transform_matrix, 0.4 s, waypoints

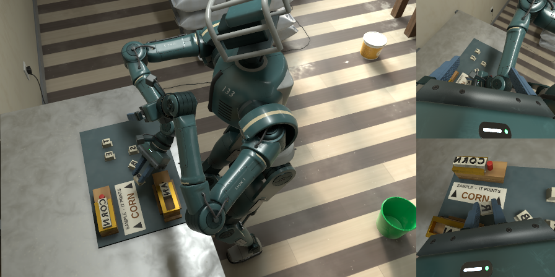R 445 98 85, 67 29 -68, 40 -92 0, 27. L 372 50 349, 36 -65 -66, -92 -37 -13, 110. Base. Camera 440 861 1231, -19 -58 -79, -95 30 0
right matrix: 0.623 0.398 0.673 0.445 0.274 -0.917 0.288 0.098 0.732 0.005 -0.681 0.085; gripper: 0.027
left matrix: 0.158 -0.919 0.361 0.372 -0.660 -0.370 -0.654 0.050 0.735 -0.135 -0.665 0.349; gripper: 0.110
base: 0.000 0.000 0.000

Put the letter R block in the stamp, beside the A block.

right matrix: 0.446 0.753 0.484 0.422 0.516 -0.659 0.548 0.100 0.731 0.005 -0.682 0.091; gripper: 0.000
left matrix: 0.158 -0.919 0.361 0.372 -0.660 -0.370 -0.654 0.051 0.735 -0.135 -0.665 0.349
